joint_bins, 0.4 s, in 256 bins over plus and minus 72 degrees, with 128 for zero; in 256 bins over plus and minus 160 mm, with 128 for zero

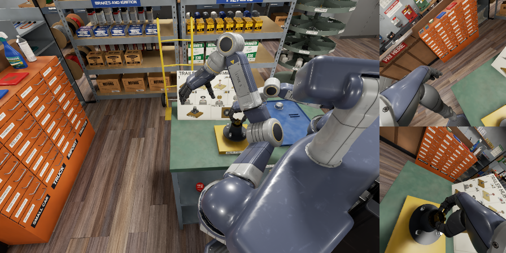R joints 73 87 -85 108 92 -59 -5, 463 -231 150, 0 0 -100, 77 63 0, 25, tips 15 27 124, 24 66 125, 6 67 125, -10 43 56, -22 42 51. L joints -63 96 39 65 -99 -114 43, 484 5 376, 2 -10 -99, -56 -82 8, 96, tips 15 12 123, 21 -106 124, 4 -106 125, -13 -107 122, -28 -104 102. Torso joints 584. Base. Camera -29 370 813, 61 -39 -69, -55 -84 -2

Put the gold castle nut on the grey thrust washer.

117 132 128 145 79 103 228 27 128 128 128 128 128 128 128 128 128 128 128 128 128 128 128 129 129 127 127 128 127 128 255 128 128 128 128 128 128 128 128 128 128 128 128 128 128 128 124 128 128 128
